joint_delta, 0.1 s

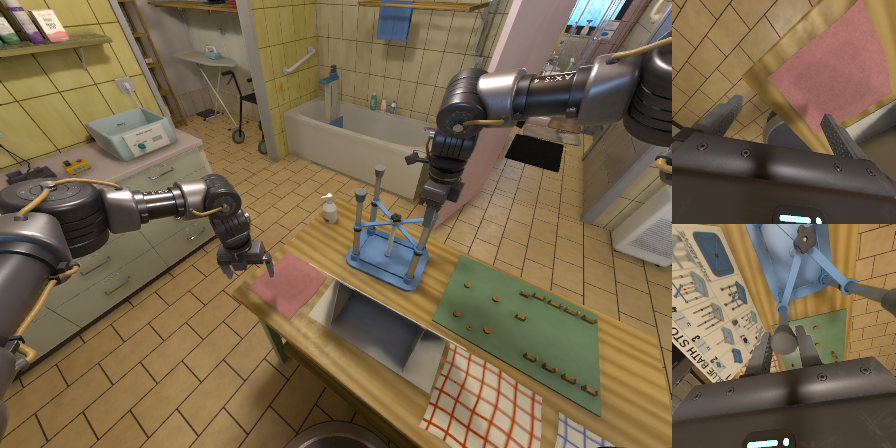R joints 116 25 -125 90 -69 23 100, 571 -261 302, -1 -4 -100, 78 -62 1, 32. L joints 84 26 -107 82 -70 -2 147, 560 228 109, 0 0 -100, 0 -100 0, 110. Torso joints 715. Base. Camera 127 -2 731, 71 -3 -70, -5 -100 0

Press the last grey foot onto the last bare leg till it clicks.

R484499494491509495495494 L501495499490499505496500 T498 B500500500
